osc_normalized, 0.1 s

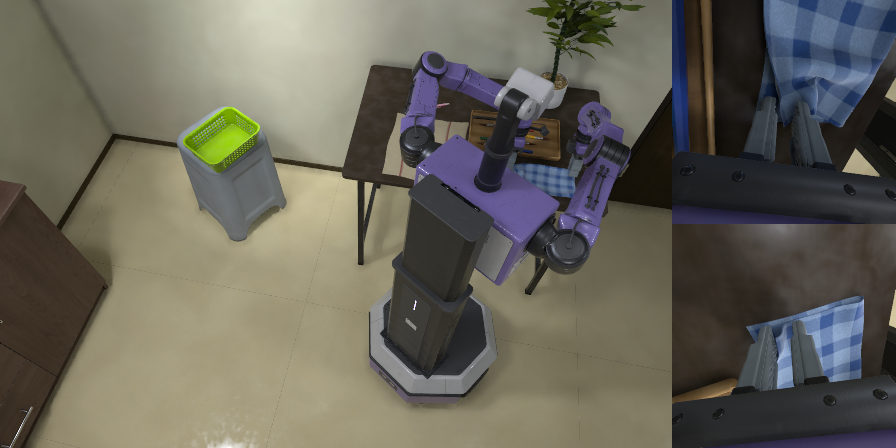R 560 -59 775, -24 -16 -96, -78 -55 29, 19. L 435 115 774, -23 -17 -96, -78 -55 29, 19. Base. Camera -754 -348 2186, 35 42 -84, 73 -69 -4

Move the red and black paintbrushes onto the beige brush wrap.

[0.015, -0.013, 0.058, 0.026, -0.048, -0.035, 0.60, 0.008, 0.006, 0.062, 0.032, -0.034, 0.000, 0.60, 0.000, 0.000, 0.000]
